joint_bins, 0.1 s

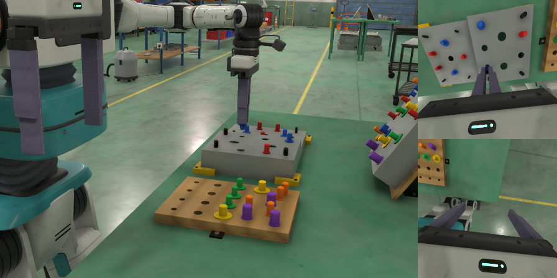R joints 119 78 -89 132 115 -107 58, 289 -309 244, 0 0 -100, 0 -100 0, 128. L joints 75 77 -73 117 -92 94 -141, 382 364 107, 0 0 -100, 0 -100 0, 8. Torso joints 390. Base. Camera 618 -824 413, -25 92 -29, 96 27 3

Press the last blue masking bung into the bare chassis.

128 128 128 128 128 128 128 255 127 128 127 128 127 126 128 0 128 128 128 128
